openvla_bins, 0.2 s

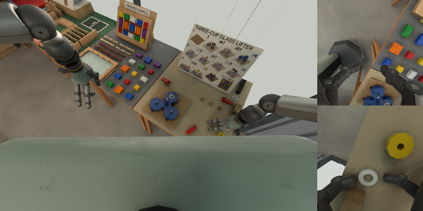R 411 135 735, 0 42 91, -100 -6 3, 45, tips 0 -32 128, 23 103 129, 0 30 129, -23 103 129. L -314 -86 591, 0 42 91, 21 -89 41, 39, tips 0 29 145, 23 -102 129, 0 -27 146, -23 -102 129. Base. Camera 722, 0 -43 -91

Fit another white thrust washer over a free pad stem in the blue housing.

128 128 128 128 128 128 58 128 135 128 128 128 128 128 122 128 128 128 128 128 128 128 128 128 128 79 128 128 128 128 128 128 128 128 128 128 128 128 128 128 128
